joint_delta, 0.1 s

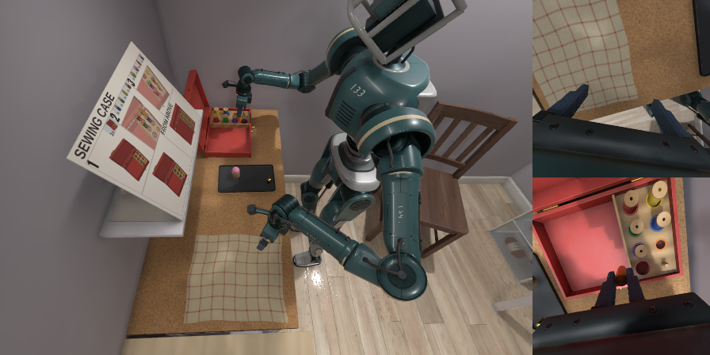R joints 16 35 -11 98 36 -97 16, 460 -343 125, 16 0 -99, -4 -100 0, 19. L joints 41 76 -67 124 63 -67 20, 354 302 155, 15 -8 -98, -50 -87 0, 110. Torso joints 508. Base. Camera 431 633 949, -8 -57 -81, -100 5 7

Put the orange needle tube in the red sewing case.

R515537529427535533427482 B500500500
